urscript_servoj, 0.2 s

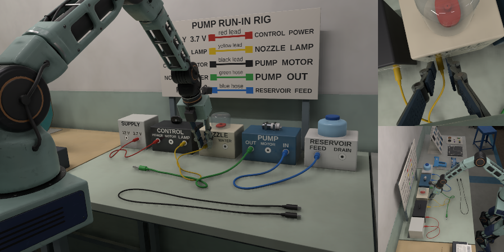R joints -8 50 5 86 -6 20 -1, 694 151 64, 40 11 -91, 30 -96 1, 24. Torso joints 367. Base. Camera -161 -600 416, 70 67 -25, 68 -73 -6
servoj([-0.1477, 0.8765, 0.0956, 1.4986, -0.1093, 0.3457, -0.0139])
rq_move(211)
set_torso([0.367])
set_base([0.000, 0.000, 0.0000])

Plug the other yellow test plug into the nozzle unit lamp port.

servoj([-0.1486, 0.8757, 0.0949, 1.5012, -0.1095, 0.3437, -0.0132])
rq_move(206)
set_base([0.000, 0.000, 0.0001])
